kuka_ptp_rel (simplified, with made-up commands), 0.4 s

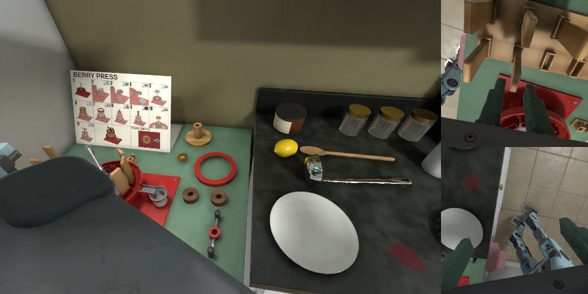R joints 130 57 -75 114 -60 115 -74, 349 -276 1261, 0 0 -100, -64 -76 -1, 110. L joints 66 123 -94 95 -58 55 -102, 113 685 940, 8 -15 -99, 86 50 -1, 24. Torso joints 486. Base. Head 33 43. Camera 124 45 1414, 61 40 -68, 54 -84 0

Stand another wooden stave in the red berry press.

R: PTP_REL {A1 -0.02, A2 0.12, A3 0.01, A4 0.06, A5 0.00, A6 -0.01, A7 -0.06}
L: PTP_REL {A1 1.37, A2 -1.69, A3 -2.92, A4 -0.89, A5 -0.58, A6 -1.91, A7 -0.19}
